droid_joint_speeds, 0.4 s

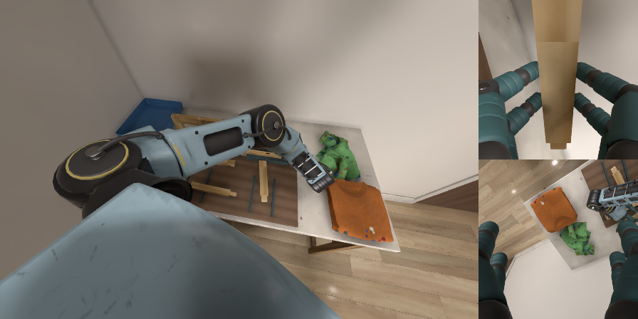R joints 163 17 -137 68 -25 109 122, 412 -159 615, 0 0 -100, 0 100 0, 112, tips 19 -66 131, 19 66 131, -19 66 131, -19 -66 131. L joints 81 -7 -139 60 52 -112 -65, 550 200 170, 41 91 -7, 46 -14 88, 27, tips 18 21 130, 19 -22 131, -19 -22 130, -19 21 130. Torso joints 773. Base. Head 41 56. Camera 108 45 661, 42 36 -83, 65 -76 0

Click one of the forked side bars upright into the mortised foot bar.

[0.00, 0.00, 0.00, 0.00, 0.00, 0.00, 0.00, 0.00, 0.000, 0.000, 0.000, 0.000, 0.000, 0.000, 0.000, 0.000, 0.000, 0.000, 0.000, 0.000, 0.00, 0.05, 0.02, 0.33, -0.65, 0.02, -1.07, 0.90, 0.000, 0.000, 0.000, 0.000, 0.000, 0.000, 0.000, 0.000, 0.000, 0.000, 0.000, 0.000, 0.000, 0.000, 0.000, 0.000, 0.00, 0.00]
